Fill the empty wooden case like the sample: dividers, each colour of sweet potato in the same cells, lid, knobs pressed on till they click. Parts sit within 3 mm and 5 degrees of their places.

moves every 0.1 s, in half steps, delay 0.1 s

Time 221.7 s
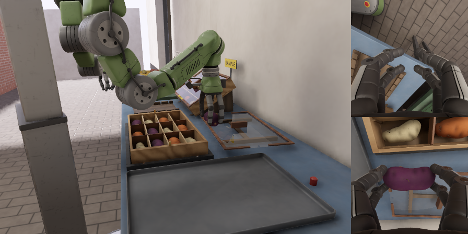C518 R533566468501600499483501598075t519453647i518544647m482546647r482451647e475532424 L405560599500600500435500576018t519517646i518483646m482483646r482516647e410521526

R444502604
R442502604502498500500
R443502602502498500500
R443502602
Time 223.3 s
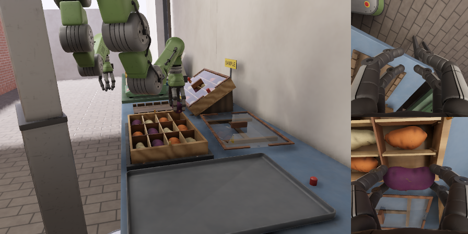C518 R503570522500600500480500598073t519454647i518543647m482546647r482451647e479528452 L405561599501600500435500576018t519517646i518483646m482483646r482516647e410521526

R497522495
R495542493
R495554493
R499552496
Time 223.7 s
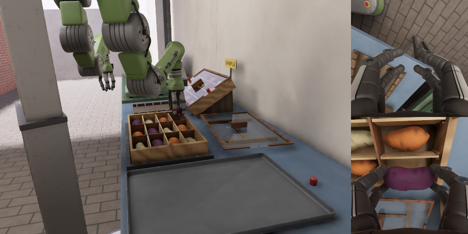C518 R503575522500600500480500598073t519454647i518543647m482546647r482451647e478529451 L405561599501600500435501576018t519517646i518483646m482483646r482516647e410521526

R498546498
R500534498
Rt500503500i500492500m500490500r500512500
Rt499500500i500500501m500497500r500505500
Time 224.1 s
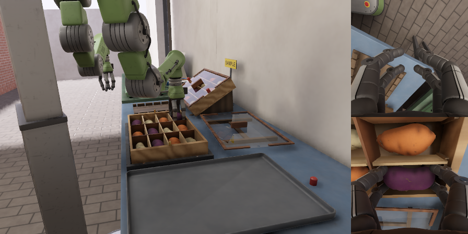C518 R503583522500600500480500598073t519454647i518543647m482546647r482451647e478530449 L405561599501600500435501576018t519517646i518483646m482483646r482516647e410521526

R498498498t499498500i500505500m500503500r500501500
R498494498t499497500i500505500r500499500
R498490498i500505499m500503500
R500490498i500503500r500499500
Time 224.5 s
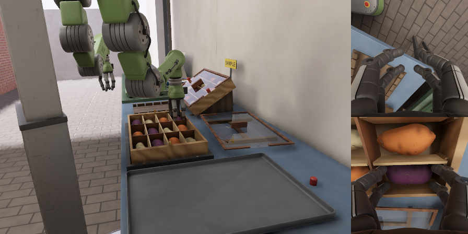C518 R503582522501600500480500598080t518452647i518548647m482548647r482452647e478530449 L405561599501600500435501576018t519517646i518483646m482483646r482516647e410521526

R500494498i500501500m500501500
hold
Ri500499500
hold
R498498498
R498486498
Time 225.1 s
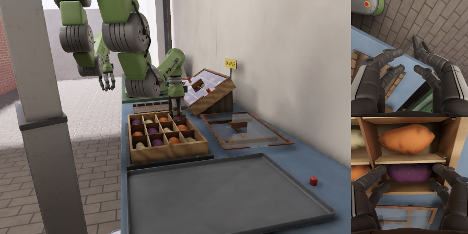C518 R503581521500600500480500598082t518451647i518549647m482549647r482451647e478530449 L405561599501600500435501576018t519517646i518483646m482483646r482516647e410521526

R502470498t500503500i500498500m500498500r500503500
R513456495t500508500i500492500m500493500r500508500
R531452490t500511500i500488500m500489500r500512500
R560460480500502502500t500509500i500488500m500489500r500512500
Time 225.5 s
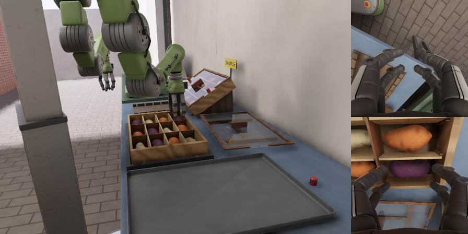C518 R504575521501600500480500598077t518454647i518547647m482547647r482454647e478530450 L405561599501600500435501576018t519517646i518483646m482483646r482516647e410521526

R586472474500504502500t500508500i500488500m500488500r500512500
R601486469500504500500t500510500i500488500m500488500r500512500
R605494468500504500500t500512500i500489500m500488500r500510500
R605500468498504500500t500504499i500494499m500495499r500505499
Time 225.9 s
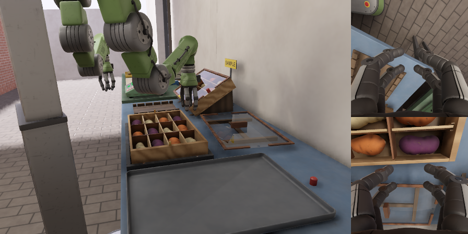C518 R519568517500600501482499598050t518466647i518532647m482533647r482468647e485528451 L405561599501600500435501576018t519517646i518483646m482483646r482516647e410521526

R605502468498504498500t500502500i500498500m500498500r500502500
R605502468500504498500t500503499i500497499m500497499r500503499
R606502466500504498500t500508499i500491498m500490498r500509498
R608504466500504498500t501500500i500499500m500499500r500500501
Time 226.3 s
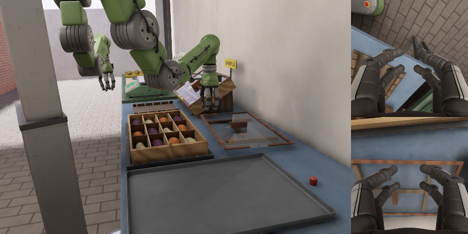C518 R541568510499600500485500599038t518473647i518526646m482527647r482474646e494524452 L405561599501600500435501576018t519517646i518483646m482483646r482516647e410521526

R605510468500506498500t500503499i500494499m500494499r500505499
R592518471t500498501i500504501m500503501r500497501
R575528476500504498500
R546534486
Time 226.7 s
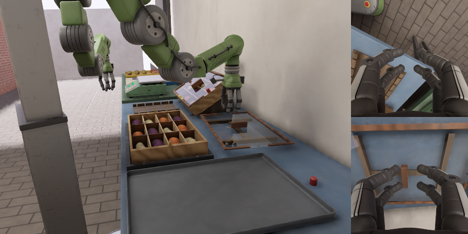C518 R563570504499600500488500599029t518476646i518521646m482521646r482478646e506518453 L405560599501600500435500576018t519517646i518483646m482483646r482516647e410521526

R520534494
R502524498
hold
hold
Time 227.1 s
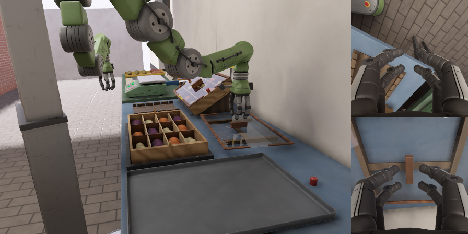C518 R569576502500600500489500599034t518475647i518525646m482524647r482476646e510516453 L405560599501600500435500576018t519517646i518483646m482483646r482516647e410521526

hold
R501522496
R503544495t500503500i500498500m500497500r500502500
R501552494t500509500i500492500m500492500r500508500
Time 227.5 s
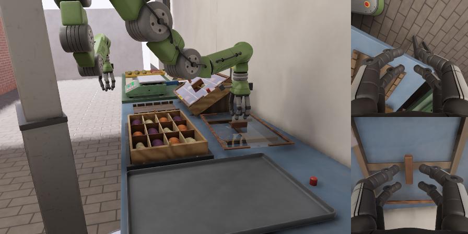C518 R569578502500600500489500599034t518475647i518525646m482524647r482476646e509517453 L405560599501600500435500576018t519517646i518483646m482483646r482516647e410521526

R502542498t500513500i500489500m500488500r500511500
R498526500t500511500i500489500m500489500r500512500
Ri500495500m500498500r500505500
R498502498t500502499i500499500m500498499r500501500
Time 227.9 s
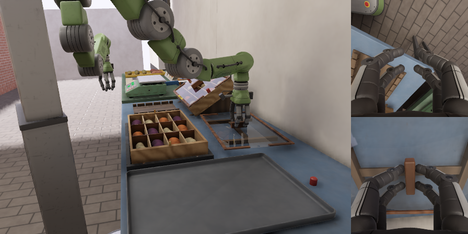C518 R570586502500600500489500599015t518485647i518516647m482516647r482485647e510516453 L405560599500600500435500576018t519517646i518483646m482483646r482516647e410521526

R498504498t500517491i500478489m500476488r500522489
Rt500530483i500460475m500458474r500539475
Rt500535477i500453465m500452464r500545466
Rt500538473i500450459m500449458r500548460
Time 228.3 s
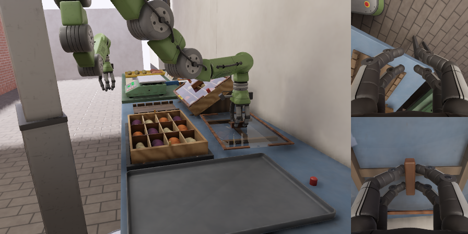C518 R570586502500600500489500599012t518488646i518515646m482515646r482487646e510516453 L405561599500600500435500576018t519517646i518483646m482483646r482516647e410521526

hold
Rt500538473i500450459m500449458r500548460
Rt500538472i500449457m500448456r500549458
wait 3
R500498498
hold
hold
R498482498
R498462498
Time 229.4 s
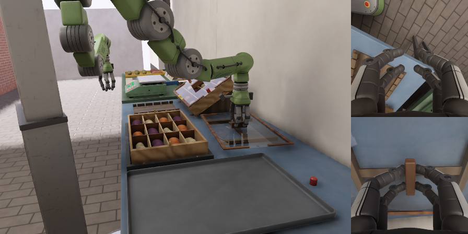C518 R570586502500600500489500599011t518488646i518515646m482514646r482488645e510516453 L405560599500600500435500576018t519517646i518483646m482483646r482516647e410521526

R500438500
R496422499
R480420496
R457430491500498502500
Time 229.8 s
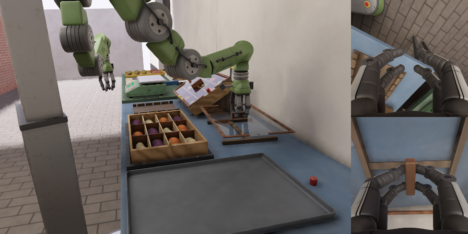C518 R568571501501600501489499599011t518489646i518515646m482514646r482488645e509517452 L405560599500600500435500576018t519517646i518483646m482483646r482516647e410521526

R428450484500496502500
R408466480
R395484477500496500500
R390492478
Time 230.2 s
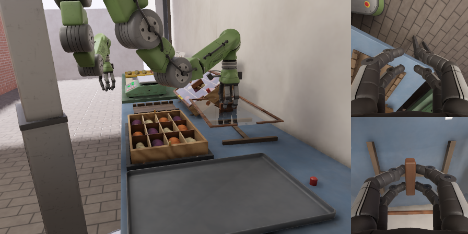C518 R554564499501600501487499599011t518489646i518515646m482515646r482488645e501522449 L405561599500600500435500576018t519517646i518483646m482483646r482516647e410521526

R390500478500496502500
R390502478
R392504478500496502500
R390504478500496502500
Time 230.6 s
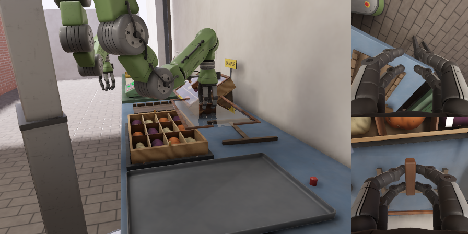C518 R529563494501600501484499599011t518489646i518515646m482515646r482488645e483530438 L405561599500600500435500576018t519517646i518483646m482483646r482516647e410521526

R390502478500496502500
R389502476
R391504476500496502500
R393506476
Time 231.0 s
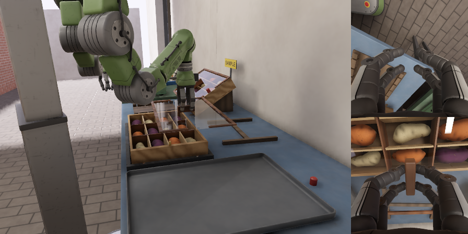C518 R510563490501600502482499598011t518489646i518515646m482514646r482488645e474530429 L405560599500600500435500576018t519517646i518483646m482483646r482516647e410521526

R398510480502496502500t500538473i500448456
R408512482
R432518485
R459522489
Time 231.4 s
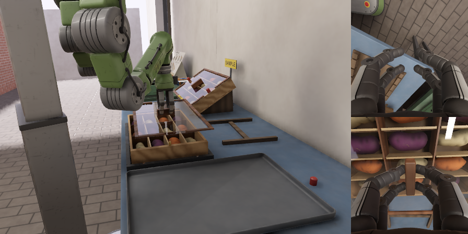C518 R490565486500600502480498598011t518489646i518515646m482514646r482488645e467532418 L405560599500600500435500576018t519517646i518483646m482483646r482516647e410521526

R483518494
hold
Re498462491
hold
Re498462491
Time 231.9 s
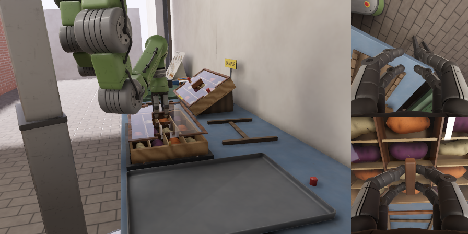C518 R487567485499600502480498598011t518489646i518515646m482514646r482488645e466533415 L405560599501600500435500576018t519517646i518483646m482483646r482516647e410521526

Re498462491
Re498462491
Re498462491
R500502500
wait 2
R498502498
hold
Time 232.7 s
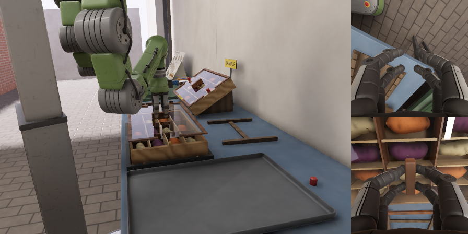C518 R487568485499600502480498598011t518489646i518515646m482514646r482488645e466533416 L405560599501600500435500576018t519517646i518483646m482483646r482516647e410521526

hold
R500502500
R500508500498498498500
R498512500498496498500
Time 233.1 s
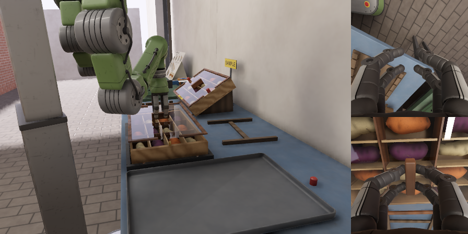C518 R487568485499600502480498598011t518489646i518515646m482514646r482488645e466533415 L405560599501600500435500576018t519517646i518483646m482483646r482516647e410521526

R498512500
R498512500
R500512498
R500510498
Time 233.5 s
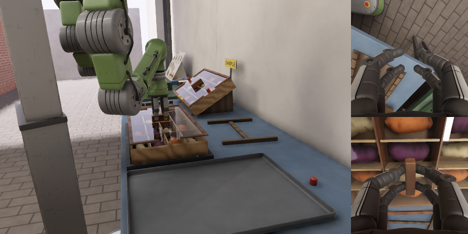C518 R486571486500600501478499598011t518489646i518515646m482514646r482488645e466534415 L405560599501600500435500576018t519517646i518483646m482483646r482516647e410521526

R500510498
R498510498
R498510498
R498510498
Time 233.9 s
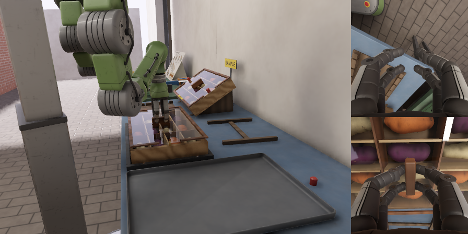C518 R487573485500600501478499598011t518489646i518515646m482514646r482488645e466535415 L405560599501600500435500576018t519517646i518483646m482483646r482516647e410521526

R500512500
R500512498
R500512498t500521489i500468482m500468482r500530483
Rt500499500i500499500m500499500r500501500
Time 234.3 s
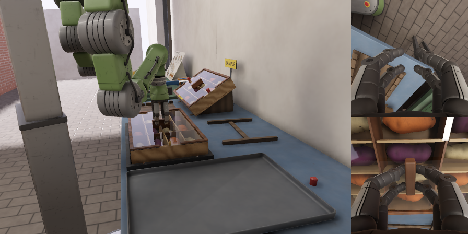C518 R487575486500600501478499598011t518488646i518515646m482514646r482488645e466535414 L405560599501600500435500576018t519517646i518483646m482483646r482516647e410521526

Ri500501500m500501500r500499500
Rt500499500i500501500m500501500r500499500
Rt500499500i500501500m500501500r500499500
R498506498t500498500i500501500m500501500r500499500
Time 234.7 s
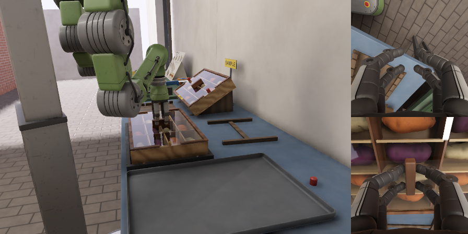C518 R487575486500600502478498598016t518486646i518518646m482517647r482485646e466535414 L404560599501600500435500576018t519517646i518483646m482483646r482516647e410521526

Rt500492500i500507500m500506500r500492500
Rt500492500i500507500m500507500r500492500
Ri500504500m500504500
hold
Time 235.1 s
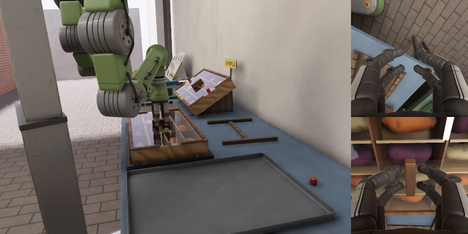C518 R486575485500600501478499598029t518478646i518524646m482523647r482479646e466535414 L405560599501600500435500576018t519517646i518483646m482483646r482516647e410521526

Ri500499500
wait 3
R500486498
R503470497
R519462488
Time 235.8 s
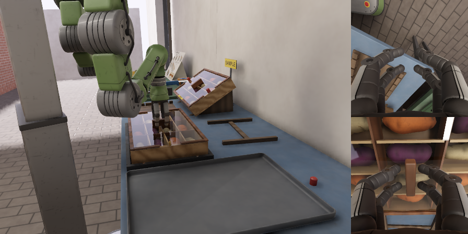C518 R486574485500600501478499598030t518477646i518523646m482523647r482477646e466535414 L405560599501600500435500576018t519517646i518483646m482483646r482516647e410521526

R540464476
R568474462
R586486451
R596496445
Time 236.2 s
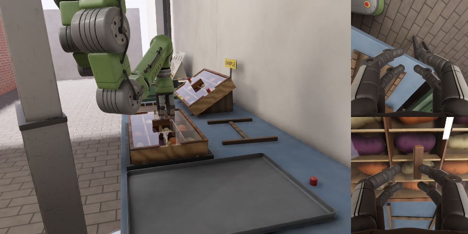C518 R494567481500600502478498598030t518477646i518523646m482523647r482477646e465533414 L404560599501600500435501576018t519517646i518483646m482483646r482516647e410521526

R598500444
R598502444
R599504442
R599504440
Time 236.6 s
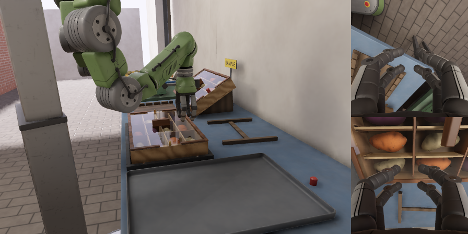C518 R514566470499600502478498598030t518477646i518523646m482523647r482477646e465531417 L405560599501600500435501576018t519517646i518483646m482483646r482516647e410521526

R598502438
R596502437
R594502435
R593502432
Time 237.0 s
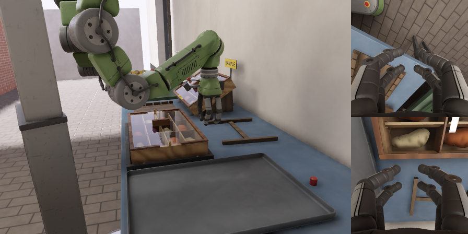C518 R536566456499600502478498598030t518477646i518523646m482523647r482477646e474530422 L405560599501600500435501576018t519517646i518483646m482483646r482516647e410521526

R591502430
R590502428
R588502425497500497500
R586502425
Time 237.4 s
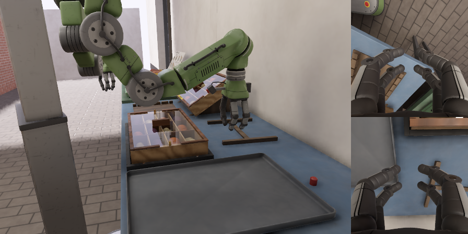C518 R555566442500600502478498598030t518477646i518523646m482523647r482477646e486528423 L405560599501600500435501576018t519517646i518483646m482483646r482516647e410521526

R585502422
R585502422
R585502422
R585500422
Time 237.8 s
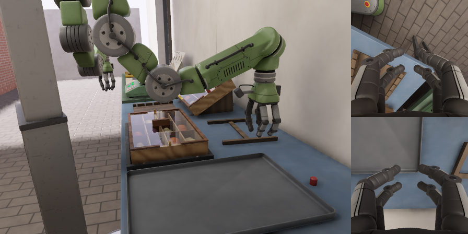C518 R570566428500600501478499598030t518477646i518523646m482523647r482477646e496525421 L405560599501600500435501576018t519517646i518483646m482483646r482516647e410521526

R583502422
R583504422
R582510424
R577518431
